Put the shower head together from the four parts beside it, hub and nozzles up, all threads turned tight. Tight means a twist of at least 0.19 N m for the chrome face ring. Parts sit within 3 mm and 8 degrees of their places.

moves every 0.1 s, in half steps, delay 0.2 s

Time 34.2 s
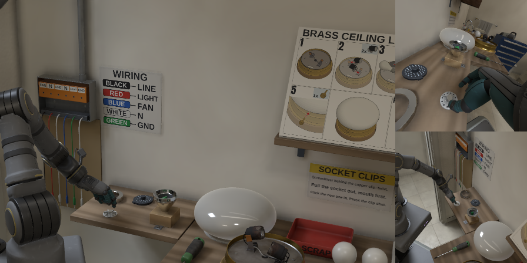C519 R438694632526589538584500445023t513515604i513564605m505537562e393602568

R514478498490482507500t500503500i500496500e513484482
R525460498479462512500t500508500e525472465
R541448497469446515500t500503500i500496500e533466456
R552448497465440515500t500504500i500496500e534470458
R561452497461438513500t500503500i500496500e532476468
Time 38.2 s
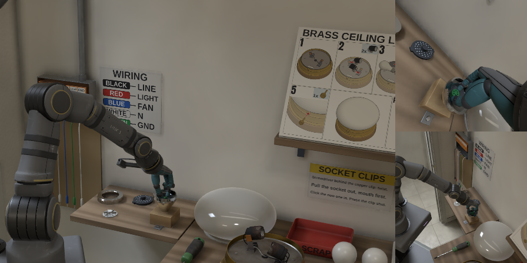C519 R482684627513599492555500583007t513525605i513553605m505536562e418595560

R503502499m500500497e498502505
Ri500495499m500500497e495502506
hold
hold
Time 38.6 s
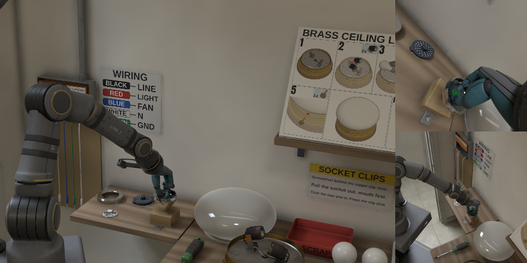C519 R482684627513599492555500583006t513526604i514552604m505537559e418596561

Rm500500497
hold
hold
R503500499501500503500
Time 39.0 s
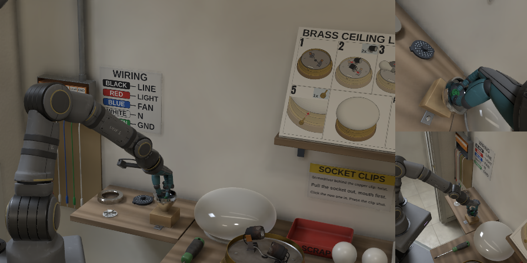C519 R482684627513599492555500583006t513526604i513552605m505537556e417596561

R503498499502500505500
R503498497507500510500e510498493
R504498495510500516500
R506498496515500520500
